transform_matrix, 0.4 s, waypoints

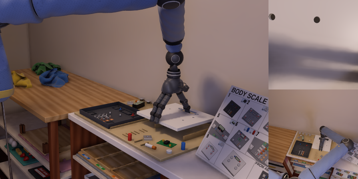R 804 -325 73, 0 1 -100, -100 0 0, 152, tips 0 -101 171, 15 101 172, -15 101 172. Base. Camera -241 -1405 588, 59 77 -26, 80 -61 2
matrix: 0.004 -1.000 0.001 0.804 -1.000 -0.004 0.005 -0.325 -0.005 -0.001 -1.000 0.073; gripper: 0.152; thumb: 0.000 -0.101 0.171; index: 0.015 0.101 0.172; middle: -0.015 0.101 0.172
base: 0.000 0.000 0.000

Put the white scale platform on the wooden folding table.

matrix: 0.006 -1.000 0.000 0.787 -1.000 -0.006 0.006 -0.223 -0.006 0.000 -1.000 0.074; thumb: 0.000 -0.064 0.183; index: 0.015 0.071 0.182; middle: -0.015 0.071 0.182
